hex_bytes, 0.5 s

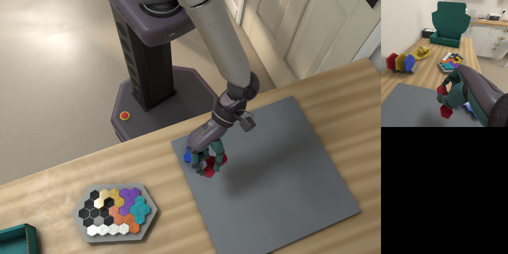R 48 909 290, 14 84 -52, -97 0 -26, 13, tips 15 26 125, 16 63 126, 7 45 63, -10 43 56, -22 41 51. Base. Camera 1049, 0 91 41, 100 0 0

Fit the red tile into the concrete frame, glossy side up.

7F8C8587558D7F3BE6FFF800800800800800800800800800800800800800800800800800800
